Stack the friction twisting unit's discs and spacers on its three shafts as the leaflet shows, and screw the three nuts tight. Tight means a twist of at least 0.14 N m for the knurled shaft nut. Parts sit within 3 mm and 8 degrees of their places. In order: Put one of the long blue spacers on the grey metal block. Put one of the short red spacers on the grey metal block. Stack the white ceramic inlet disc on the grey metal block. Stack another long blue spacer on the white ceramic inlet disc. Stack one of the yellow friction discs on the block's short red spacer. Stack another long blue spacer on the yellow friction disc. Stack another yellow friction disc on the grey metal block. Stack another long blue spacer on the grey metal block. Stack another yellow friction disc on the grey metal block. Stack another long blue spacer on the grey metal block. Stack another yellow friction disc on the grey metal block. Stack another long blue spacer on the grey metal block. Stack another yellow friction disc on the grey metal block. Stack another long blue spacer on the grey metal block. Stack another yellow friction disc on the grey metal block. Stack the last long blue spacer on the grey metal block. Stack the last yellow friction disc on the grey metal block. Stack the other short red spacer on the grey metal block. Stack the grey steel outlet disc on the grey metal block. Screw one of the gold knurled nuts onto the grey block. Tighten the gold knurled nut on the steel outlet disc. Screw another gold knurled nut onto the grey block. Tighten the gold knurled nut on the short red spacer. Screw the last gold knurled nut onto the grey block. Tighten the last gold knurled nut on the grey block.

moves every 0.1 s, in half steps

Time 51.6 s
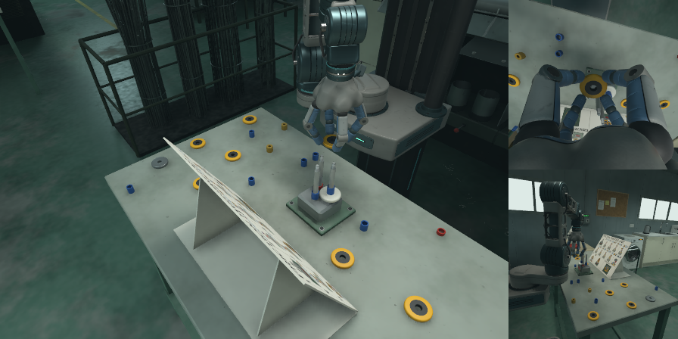C541 R541621419500600500507500400048t500466657i534500657m500533657r467500657e539537489

R471460455500494500500
R470468451500494502500
R470478449500494502500e491508453
R475502457
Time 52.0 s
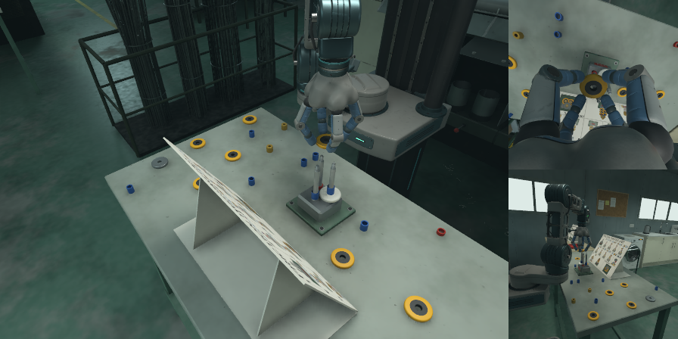C541 R535613408500600501512501401048t500466657i534500657m500533657r467500657e539538480

R481524472
R492522485
hold
R500500502
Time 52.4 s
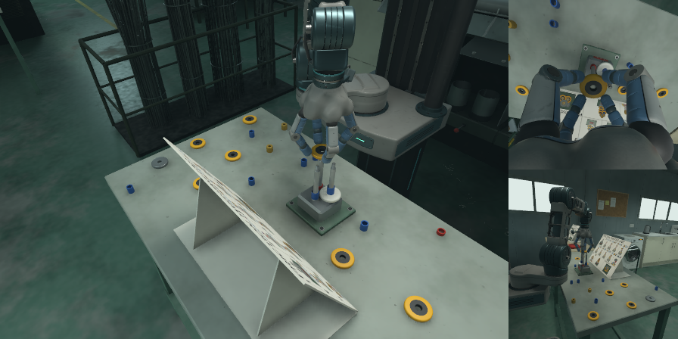C541 R532617405500600501512501401048t500466657i534500657m500533657r467500657e538539475

hold
hold
hold
R500508500
